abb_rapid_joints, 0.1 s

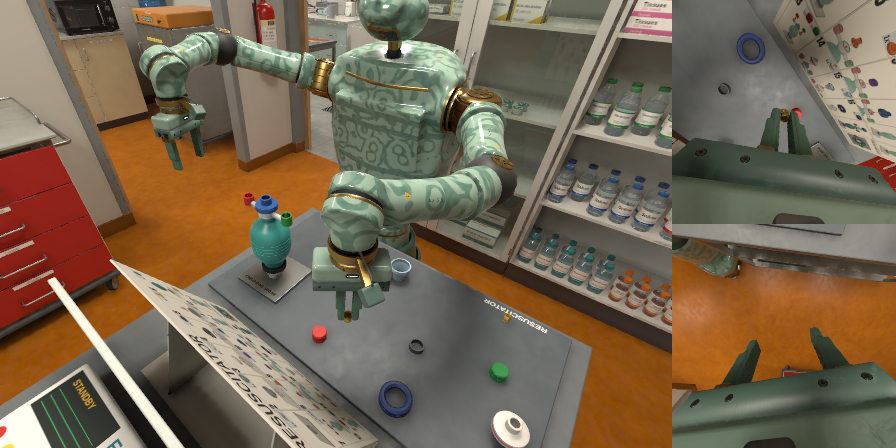R joints 124 42 -111 82 -106 108 -107, 557 -281 238, 0 0 -100, 95 33 0, 70. L joints 95 30 -71 55 122 -127 -72, 636 288 178, 1 0 -100, 64 -77 0, 12. Torso joints 288. Base. Camera 925 489 625, -62 -49 -61, -63 77 2
T_ROB_R: MoveAbsJ [124.1,42.4,-110.6,82.5,-106.2,108.0,-106.9], vmax, fine, tool0;
T_ROB_R: g_MoveTo 70.2;
T_ROB_L: MoveAbsJ [94.9,30.1,-70.6,55.5,121.7,-126.6,-71.9], vmax, fine, tool0;
T_ROB_L: g_MoveTo 12.1;
Set_torso [288.3];
Set_base [0.0,0.0,0.0];

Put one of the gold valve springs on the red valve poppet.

T_ROB_R: MoveAbsJ [124.0,42.4,-110.6,82.4,-106.2,107.9,-106.9], vmax, fine, tool0;
T_ROB_L: MoveAbsJ [97.7,27.4,-72.9,60.2,127.1,-129.6,-62.3], vmax, fine, tool0;
T_ROB_L: g_MoveTo 9.4;
Set_base [0.0,0.1,0.0];
